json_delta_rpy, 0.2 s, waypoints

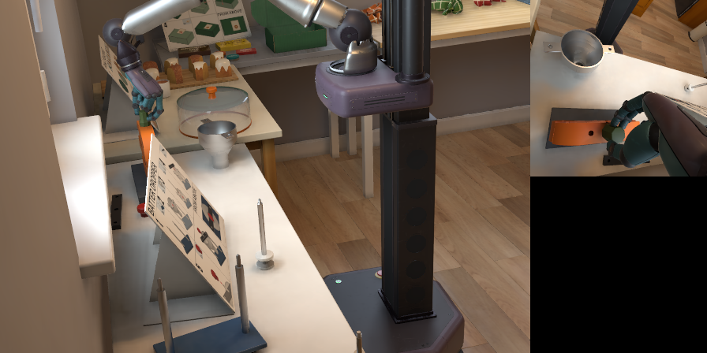R 639 -81 983, 31 -15 -94, -84 41 -34, 23, tips 15 28 124, 24 64 125, 6 67 124, -10 40 60, -21 39 54. Base. Camera 580 1912 1668, -12 -90 -42, -98 17 -8

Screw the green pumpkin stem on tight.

{"arm": {"position": {"x": 1.6, "y": 0.9, "z": -0.9}, "rotation": {"roll": 0.2, "pitch": -0.5, "yaw": -56.9}, "grip": 0.08, "thumb": {"thumb_x": 2.0, "thumb_y": 19.0, "thumb_z": -6.0}, "index": {"index_x": -1.0, "index_y": -8.0, "index_z": -2.0}, "middle": {"middle_x": -1.0, "middle_y": -9.0, "middle_z": -3.0}, "ring": {"ring_x": 0.0, "ring_y": 1.0, "ring_z": -3.0}, "little": {"little_x": 0.0, "little_y": 1.0, "little_z": -2.0}}, "base": {"forward": 0.0, "left": 0.2, "turn_left": 0.0}}
